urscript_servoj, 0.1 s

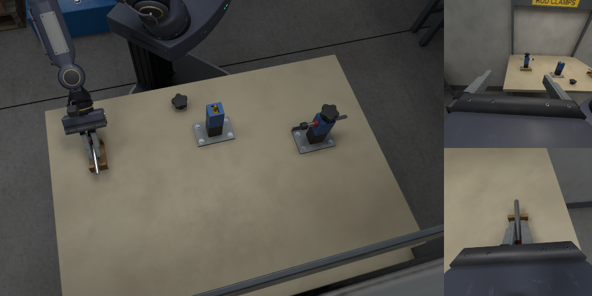R joints -30 -47 -105 117 15 -5 98, 144 -653 46, 53 -52 -67, -70 -71 0, 11. L joints 40 -17 -5 133 69 77 49, 337 229 327, 69 -71 -16, -72 -69 -4, 110. Torso joints 533. Base. Camera 647 -891 1074, -17 39 -90, 87 50 5
servoj([-0.5185, -0.8242, -1.8329, 2.0464, 0.2607, -0.0828, 1.7038]) # right
rq_move(229) # right
servoj([0.6986, -0.2960, -0.0933, 2.3280, 1.2040, 1.3364, 0.8568]) # left
rq_move(0) # left
set_torso([0.533])
set_base([0.000, 0.000, 0.0000])

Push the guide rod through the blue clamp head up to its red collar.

servoj([-0.4485, -0.7418, -1.7665, 2.0145, 0.2664, 0.0995, 1.6936]) # right
rq_move(255) # right
set_base([0.000, 0.000, 0.0001])
